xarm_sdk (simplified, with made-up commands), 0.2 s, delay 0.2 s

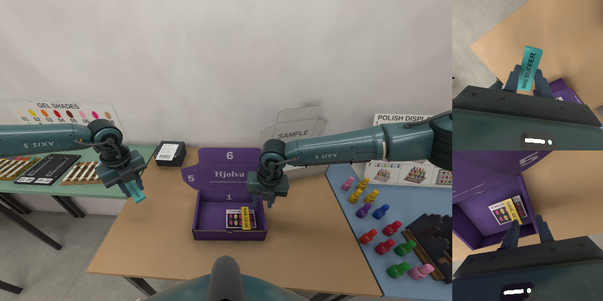R 438 -116 942, 1 0 -100, -11 -99 0, 35. L 458 287 986, 0 0 -100, 70 -72 0, 30. Base. Head 0 40. Camera 114 0 1434, 77 0 -64, 0 -100 0
right.set_servo_cartesian([437.8, -116.5, 941.9, -179.9, -0.6, -6.2])
right.set_gripper_position(269)
left.set_servo_cartesian([457.9, 287.0, 986.1, -179.8, 0.0, 44.0])
left.set_gripper_position(230)
base.move(0.0, 0.0, 0.0)
head.move(-0.1, 40.1)

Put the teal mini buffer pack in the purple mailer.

right.set_servo_cartesian([437.5, -139.0, 943.4, -179.8, -0.5, -9.3])
left.set_servo_cartesian([440.3, 166.4, 963.7, -180.0, 0.0, 22.0])
left.set_gripper_position(211)
